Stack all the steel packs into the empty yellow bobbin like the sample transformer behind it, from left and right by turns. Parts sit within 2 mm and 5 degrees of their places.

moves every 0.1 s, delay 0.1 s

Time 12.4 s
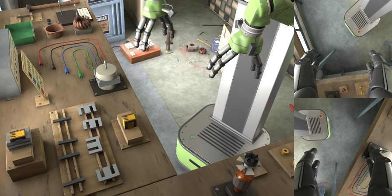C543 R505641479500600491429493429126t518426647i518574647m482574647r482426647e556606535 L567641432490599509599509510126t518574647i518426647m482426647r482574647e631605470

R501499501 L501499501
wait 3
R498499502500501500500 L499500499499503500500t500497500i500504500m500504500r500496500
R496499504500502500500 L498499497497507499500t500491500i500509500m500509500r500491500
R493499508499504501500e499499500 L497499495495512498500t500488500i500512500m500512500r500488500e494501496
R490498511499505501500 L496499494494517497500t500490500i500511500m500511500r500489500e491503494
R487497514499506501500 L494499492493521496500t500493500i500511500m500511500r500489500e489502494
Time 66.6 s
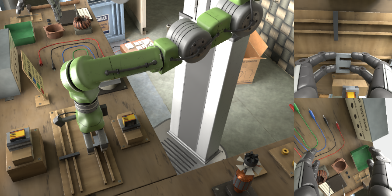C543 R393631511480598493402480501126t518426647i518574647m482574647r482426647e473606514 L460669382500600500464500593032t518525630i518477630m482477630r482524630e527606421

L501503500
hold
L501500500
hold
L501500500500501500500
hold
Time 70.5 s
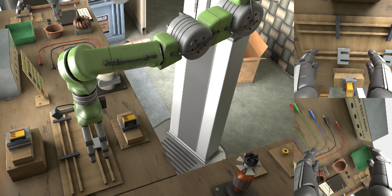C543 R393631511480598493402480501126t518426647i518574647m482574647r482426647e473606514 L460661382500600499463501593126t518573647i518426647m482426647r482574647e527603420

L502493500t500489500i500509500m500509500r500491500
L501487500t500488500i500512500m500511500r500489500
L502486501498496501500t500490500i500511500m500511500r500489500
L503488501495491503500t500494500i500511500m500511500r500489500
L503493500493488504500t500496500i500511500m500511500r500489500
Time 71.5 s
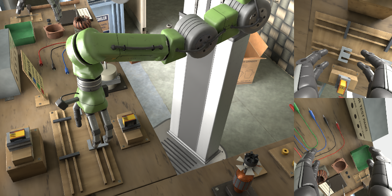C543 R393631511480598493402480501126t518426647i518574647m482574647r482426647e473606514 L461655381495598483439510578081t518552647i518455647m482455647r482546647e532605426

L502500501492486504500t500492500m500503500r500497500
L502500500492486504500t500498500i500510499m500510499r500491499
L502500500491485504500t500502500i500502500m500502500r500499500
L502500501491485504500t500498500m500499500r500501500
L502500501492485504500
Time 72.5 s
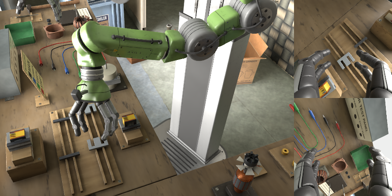C543 R393631511480598493402480501126t518426647i518574647m482574647r482426647e473606514 L462655381500587451406516528065t518541647i518460647m482460647r482540647e535612432

L502500501491486504500
L502500500491485504500
L501500500492485504500
L501500500492485504500
L501500501492485503500
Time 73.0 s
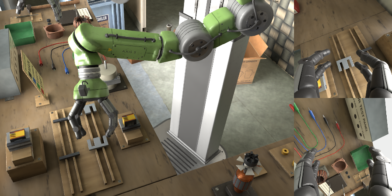C543 R393631511480598493402480501126t518426647i518574647m482574647r482426647e473606514 L462655381510579439401511499066t518541647i518460647m482460647r482540647e532613433

L501500500491485503500
L501500500491486504500
L501501500492487504500
L502503500494489503500
L503504499496492502500
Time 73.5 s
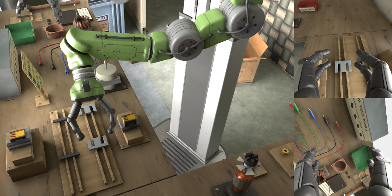C543 R393631511480598493402480501126t518426647i518574647m482574647r482426647e473606514 L463655381522569432404503471066t518541647i518460647m482460647r482540647e525613434

L503505499
L502506500
hold
hold
hold
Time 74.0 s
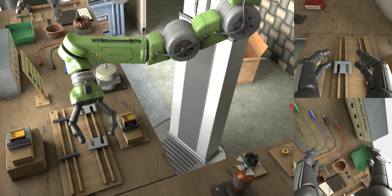C543 R393631511480598493402480501126t518426647i518574647m482574647r482426647e473606514 L463658380526567431407500464066t518541647i518460647m482460647r482540647e523614434

L501505500500501500500
L501512500500502500500
L501515500
L501515500
L501512500500501501500
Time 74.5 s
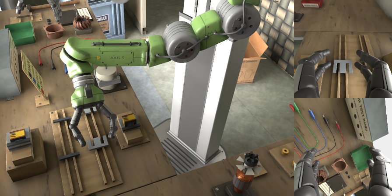C543 R393631511480598493402480501126t518426647i518574647m482574647r482426647e473606514 L463662380525567430406500466066t518541647i518460647m482460647r482540647e524616434

L502508500
hold
hold
hold
Lt500495500i500505500m500505500r500495500
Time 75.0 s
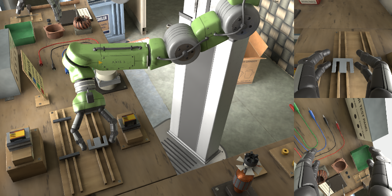C543 R393631511480598493402480501126t518426647i518574647m482574647r482426647e473606514 L463666380524567430406499467066t518541647i518460647m482460647r482540647e524617434

hold
Lt500495500i500505500m500505500r500495500
Lt500495500i500505500m500505500r500495500
Lt500493498i500509498m500509498r500491498
Lt500488497i500518496m500518496r500481496
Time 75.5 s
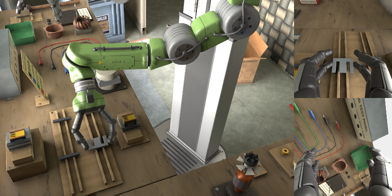C543 R393631511480598493402480501126t518426647i518574647m482574647r482426647e473606514 L463666380524567430406499467052t518534647i518466647m482465647r482535647e524617434

Lt500487496i500520495m500522494r500477494
Lt500504501i500495501m500502500r500498500
L501496500m500502500r500498500
L501490500m500503500
L502481500i500494501m500504500r500496500
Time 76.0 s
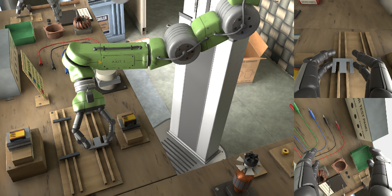C543 R393631511480598493402480501126t518426647i518574647m482574647r482426647e473606514 L463664380524567430406499467046t518532646i518470646m482465647r482535647e524617434

L504470501m500505500
L513468502r500495500
L527474504500499499500m500506499
L540485505500498499500r500494499
L548493507500498500500m500506499r500493499
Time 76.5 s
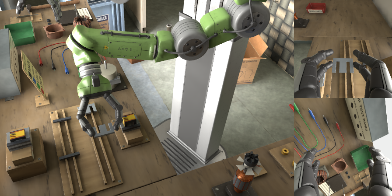C543 R393631511480598493402480501126t518426647i518574647m482574647r482426647e473606514 L470652382524568430406500467049t518533646i518468646m482465647r482535647e530614435

L547501507500498500500m500507499
L538508508500498499500r500492498
L525513507499498499500
L512516506m500508499r500492498
L504514505r500492498
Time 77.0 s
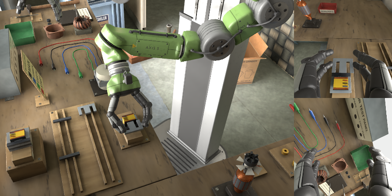C543 R393631511480598493402480501126t518426647i518574647m482574647r482426647e473606514 L489655386526567431407499464049t518533646i518468646m482466647r482534647e549615437

L500509504m500509499r500491499
L500505502
hold
Lm500510498r500490498
hold
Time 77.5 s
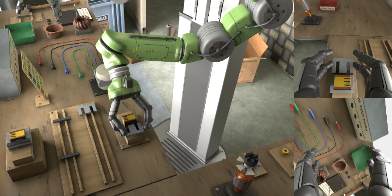C543 R393631511480598493402480501126t518426647i518574647m482574647r482426647e473606514 L489658387527567431407500464049t518533646i518468646m482466647r482534647e549617438

Lm500511498r500489498
L501500501
L500501502
L500501504m500512498r500488498
L500500505
L499499505
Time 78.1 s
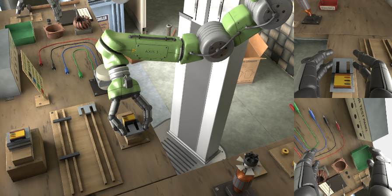C543 R393631511480598493402480501126t518426647i518574647m482574647r482426647e473606514 L489659388527567431407500464049t518533646i518468646m482466647r482534647e549617438

L499499505m500513497r500487498
L499499505
L499499505
L499499505m500513497r500486498
L499500506
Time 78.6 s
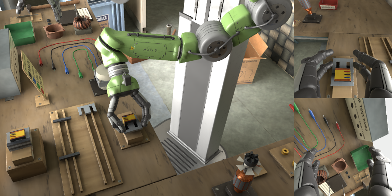C543 R393631511480598493402480501126t518426647i518574647m482574647r482426647e473606514 L488659391526567431407500464049t518533646i518468646m482466647r482534647e548617438

L499500506m500514497
L499499505r500485497
L499499505
L499499505m500515497
L500500504r500484497
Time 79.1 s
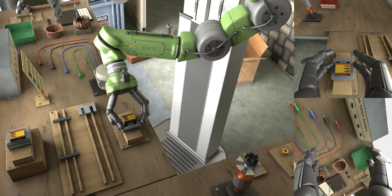C543 R393631511480598493402480501126t518426647i518574647m482574647r482426647e473606514 L487659394526567431407500464049t518533646i518468646m482466647r482534647e547616438

L501501502
L501501501
Lm500516497r500483496
hold
hold
L501500500t500506500i500494500m500510498r500490497
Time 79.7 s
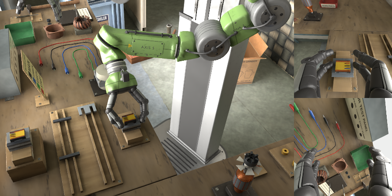C543 R393631511480598493402480501126t518426647i518574647m482574647r482426647e473606514 L486659395526567431407500464049t518533646i518468646m482466647r482534647e547616438

Lt500510500i500489500m500504499r500495498
Lm500503499r500497499
Lm500501499r500498499
Lm500500499r500499500
Lm500499500r500501500
Lm500498500r500503500
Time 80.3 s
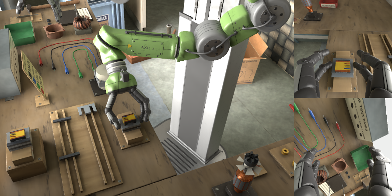C543 R393631511480598493402480501126t518426647i518574647m482574647r482426647e473606514 L486659395527567431407500464069t518542646i518457646m482464646r482535646e547616438

Lm500497500r500504500
Lm500495500r500505500
Lm500495500r500505500
hold
hold
hold
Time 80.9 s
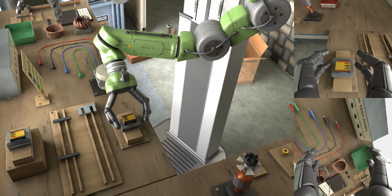C543 R393631511480598493402480501126t518426647i518574647m482574647r482426647e473606514 L486659395527567431407500464069t518542646i518457646m482458646r482542646e547616438

Lm500499501r500501501
L501496500
L501490500
L497483497
L489477492
L477479485
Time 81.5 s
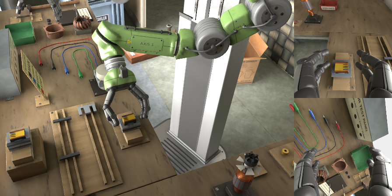C543 R393631511480598493402480501126t518426647i518574647m482574647r482426647e473606514 L485654394526567431407500464069t518542646i518457646m482457647r482543647e546615438

L465489478499500499500
L457497474498500499500
L454500472498501500500
L454499472
L454499472499501501500
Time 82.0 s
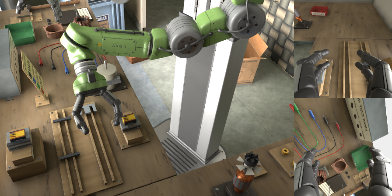C543 R393631511480598493402480501126t518426647i518574647m482574647r482426647e473606514 L464650381528565430407501464069t518542646i518457646m482457647r482543647e526612435

L458502475499501501500
L466507478499502500500
L477512485499502501500
L488516493
L497516498
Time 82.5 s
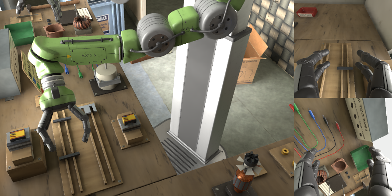C543 R393631511480598493402480501126t518426647i518574647m482574647r482426647e473606514 L446654369528564428407501464069t518543646i518457646m482457647r482543647e505606429

L501511500
L501506500
hold
L501500500500500500500
hold
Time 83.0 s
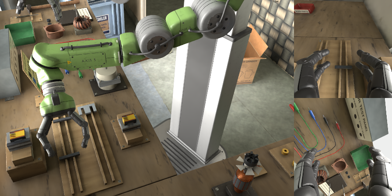C543 R393631511480598493402480501126t518426647i518574647m482574647r482426647e473606514 L445658369527564428406500465069t518543646i518457646m482457647r482543647e504608428

hold
L502505500
L502511501
L502515501
L501514501
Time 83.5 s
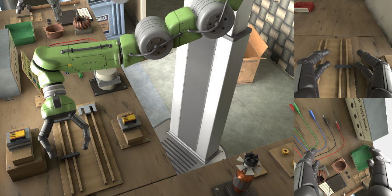C543 R393631511480598493402480501126t518426647i518574647m482574647r482426647e473606514 L445661369527564428406500465069t518543646i518457646m482457647r482543647e503608428

L501512500
L501507500
L502503500
hold
hold
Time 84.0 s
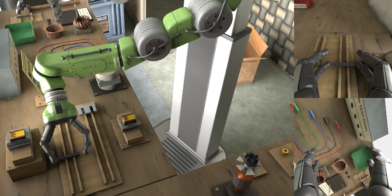C543 R393631511480598493402480501126t518426647i518574647m482574647r482426647e473606514 L445666369527564428406500465069t518543646i518457646m482457647r482543647e502610428

hold
Lt500495500i500505500m500505500r500495500
hold
Lt500495500i500505500m500505500r500495500
Lt500495500i500505500m500505500r500495500
Lt500499500i500502500m500502500r500498500
